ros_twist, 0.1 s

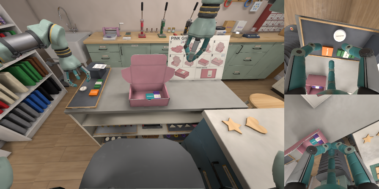R 538 -226 1105, 0 0 -100, -85 -53 0, 0, tips 0 -8 146, 7 3 146, -6 3 147. L 555 363 962, -1 -1 -100, 76 65 -1, 61, tips 0 39 146, 33 -20 146, -33 -20 146. Base. Head 0 45. Camera 107 1 1298, 70 0 -71, 0 -100 0

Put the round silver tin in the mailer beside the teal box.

right_twist: {linear: {x: 0.000, y: 0.000, z: 0.000}, angular: {x: 0.00, y: 0.00, z: 0.00}}
right_gripper: {position: 0.000}
right_thumb: {thumb_x: 0.000, thumb_y: 0.000, thumb_z: 0.000}
right_index: {index_x: 0.000, index_y: 0.000, index_z: 0.000}
right_middle: {middle_x: 0.000, middle_y: 0.000, middle_z: 0.000}
left_twist: {linear: {x: 0.021, y: 0.030, z: -0.004}, angular: {x: 0.01, y: 0.00, z: -0.14}}
left_gripper: {position: 0.062}
left_thumb: {thumb_x: 0.000, thumb_y: 0.000, thumb_z: 0.000}
left_index: {index_x: 0.000, index_y: 0.000, index_z: 0.000}
left_middle: {middle_x: 0.000, middle_y: 0.000, middle_z: 0.000}
cmd_vel: {linear: {x: 0.000, y: 0.000}, angular: {z: 0.00}}
head: {pan: 0.00, tilt: 0.00}
